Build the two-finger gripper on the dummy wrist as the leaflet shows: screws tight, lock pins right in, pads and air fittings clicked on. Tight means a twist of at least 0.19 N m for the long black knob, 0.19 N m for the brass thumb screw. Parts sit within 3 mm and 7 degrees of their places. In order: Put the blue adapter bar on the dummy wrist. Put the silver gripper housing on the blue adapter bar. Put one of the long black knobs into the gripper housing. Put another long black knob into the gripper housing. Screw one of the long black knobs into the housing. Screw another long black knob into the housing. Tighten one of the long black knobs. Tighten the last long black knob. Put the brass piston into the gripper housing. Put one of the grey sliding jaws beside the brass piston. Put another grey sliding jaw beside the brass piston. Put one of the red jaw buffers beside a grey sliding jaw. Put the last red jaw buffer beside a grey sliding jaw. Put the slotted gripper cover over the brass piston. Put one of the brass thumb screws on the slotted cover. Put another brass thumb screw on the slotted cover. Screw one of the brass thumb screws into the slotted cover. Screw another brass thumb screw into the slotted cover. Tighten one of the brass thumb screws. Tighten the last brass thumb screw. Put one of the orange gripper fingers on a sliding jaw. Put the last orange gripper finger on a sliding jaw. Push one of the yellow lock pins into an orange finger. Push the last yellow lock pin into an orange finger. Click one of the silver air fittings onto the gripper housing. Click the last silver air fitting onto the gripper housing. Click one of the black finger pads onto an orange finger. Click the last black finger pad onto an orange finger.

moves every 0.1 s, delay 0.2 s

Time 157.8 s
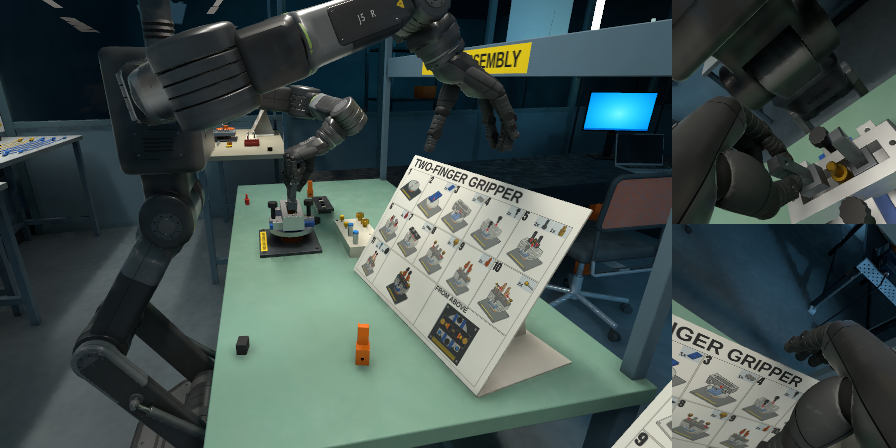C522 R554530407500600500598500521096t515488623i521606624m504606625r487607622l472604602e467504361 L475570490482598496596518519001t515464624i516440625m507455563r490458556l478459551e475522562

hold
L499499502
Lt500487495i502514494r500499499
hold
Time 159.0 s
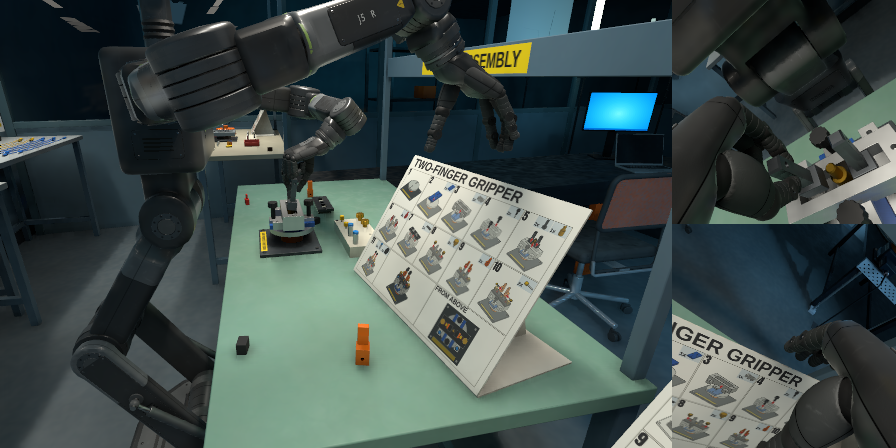C522 R554530407500600500598500521096t515488623i521606624m504606625r487607622l472604602e467504361 L474570491483598496595518524001t514465624i516441625m507455563r490457556l478459551e475523563

L499502501
hold
L500499501
L501499501
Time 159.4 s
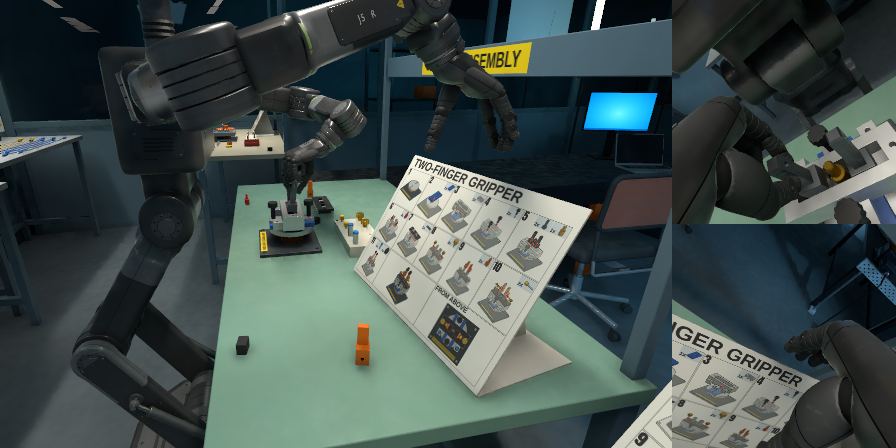C522 R554530407500600500598500521096t515488623i521606624m504606625r487607622l472604602e467504361 L474572491482598496595518524001t514464624i516441625m507455563r490457556l478459551e475523563

L500500501500499498500
L497501501500500496500t503486495
L497500501501500496500
hold
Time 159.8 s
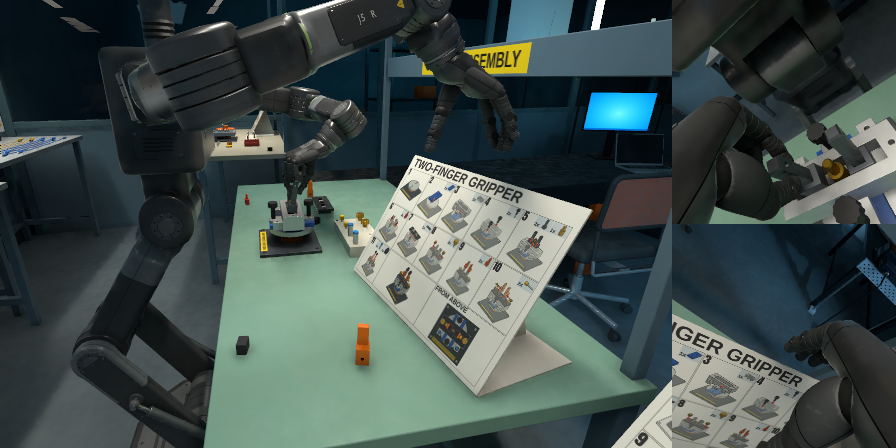C522 R554530407500600500598500521096t515488623i521606624m504606625r487607622l472604602e467504361 L475572491484599496596517524001t514464624i516441625m507455563r490457556l478459551e475524563

hold
L495501500501500494500e501494500
L492504499502501490500e501490501
L492506499502501489500
